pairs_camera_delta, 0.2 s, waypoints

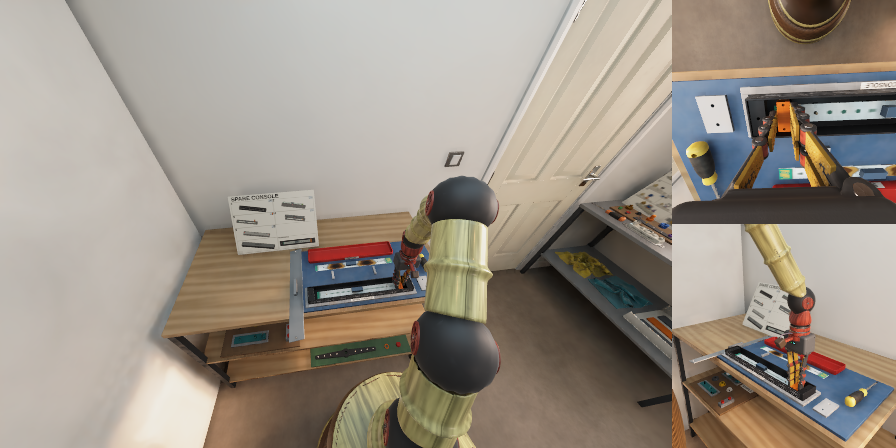R 280 255 987, 0 74 67, -99 9 -10, 19. Camera 901, 0 -74 -67

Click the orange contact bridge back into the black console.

position x=-1 y=+7 z=+5 grip=-19
